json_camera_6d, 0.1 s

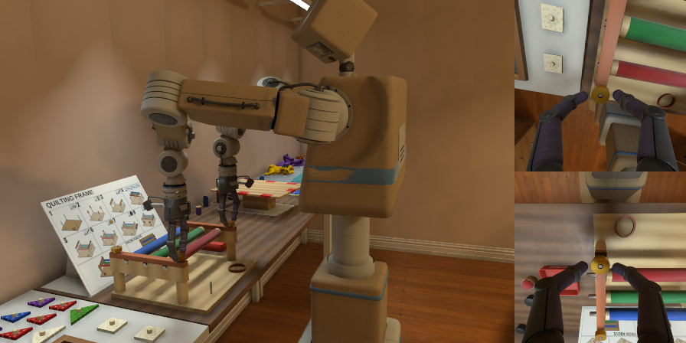R -89 154 1357, 3 98 19, -42 18 -89, 37, tips 0 -27 146, 0 26 146. L -201 207 1083, 3 98 18, 16 -19 97, 37, tips 0 27 146, 0 -27 146. Base. Camera 548, -3 -98 -18
{"right": {"position": [-0.089, 0.154, 1.357], "rotation": [0.908, 0.051, -0.416, -0.418, 0.184, -0.890], "gripper": 0.037, "thumb": [0.000, -0.027, 0.146], "index": [0.000, 0.026, 0.146]}, "left": {"position": [-0.201, 0.207, 1.083], "rotation": [-0.987, 0.002, 0.160, 0.157, -0.186, 0.970], "gripper": 0.037, "thumb": [0.000, 0.027, 0.146], "index": [0.000, -0.027, 0.146]}, "base": [0.000, 0.000, 0.000]}

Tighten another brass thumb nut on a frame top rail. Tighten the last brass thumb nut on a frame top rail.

{"right": {"position": [-0.088, 0.154, 1.356], "rotation": [0.994, -0.055, 0.093, 0.101, 0.182, -0.978], "gripper": 0.037, "thumb": [0.000, -0.027, 0.146], "index": [0.000, 0.026, 0.146]}, "left": {"position": [-0.201, 0.208, 1.083], "rotation": [-0.927, 0.098, -0.362, -0.374, -0.159, 0.914], "gripper": 0.037, "thumb": [0.000, 0.027, 0.146], "index": [0.000, -0.027, 0.146]}, "base": [0.000, 0.000, 0.000]}
